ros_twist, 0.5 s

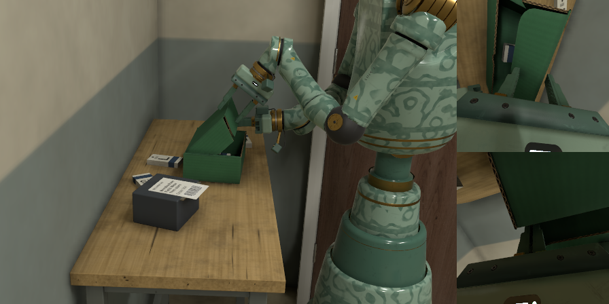R 465 -92 103, 99 -4 -10, 5 100 4, 3. L 465 15 166, 60 1 -80, 80 0 60, 50. Base. Camera 427 1348 542, 3 -94 -35, -100 -4 3

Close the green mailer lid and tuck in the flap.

right_twist: {linear: {x: -0.005, y: 0.000, z: 0.001}, angular: {x: 0.00, y: 0.01, z: 0.01}}
right_gripper: {position: 0.018}
left_twist: {linear: {x: -0.025, y: 0.000, z: 0.060}, angular: {x: 0.00, y: -0.03, z: 0.00}}
left_gripper: {position: 0.049}
cmd_vel: {linear: {x: 0.000, y: 0.000}, angular: {z: 0.000}}
